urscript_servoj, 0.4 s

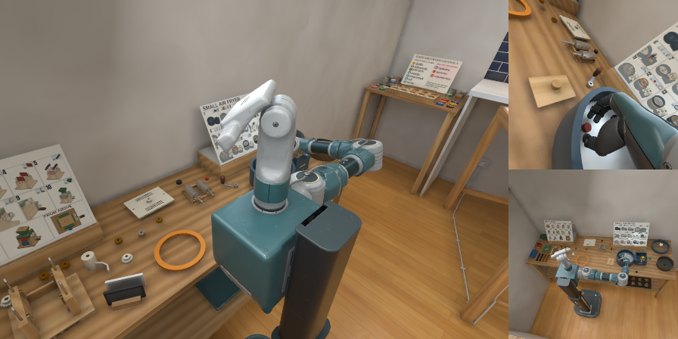R joints 85 97 -103 96 115 -43 -45, 430 -471 67, 0 0 -100, 87 49 0, 28, tips 15 25 124, 24 69 126, 6 68 125, -10 41 63, -22 40 57. Torso joints 682. Base. Camera -228 352 815, 57 -61 -55, -71 -70 5
servoj([1.4889, 1.6884, -1.7925, 1.6678, 2.0148, -0.7426, -0.7929])
rq_move(180)
set_thumb([0.015, 0.025, 0.124])
set_index([0.024, 0.069, 0.126])
set_middle([0.006, 0.068, 0.125])
set_ring([-0.010, 0.041, 0.063])
set_little([-0.022, 0.040, 0.057])
set_torso([0.682])
set_base([0.000, 0.000, 0.0000])

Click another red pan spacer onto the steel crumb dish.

servoj([1.5216, 1.7219, -1.8572, 1.6728, 2.2761, -0.6126, -1.0394])
rq_move(181)
set_index([0.024, 0.068, 0.126])
set_ring([-0.010, 0.041, 0.065])
set_little([-0.022, 0.040, 0.059])
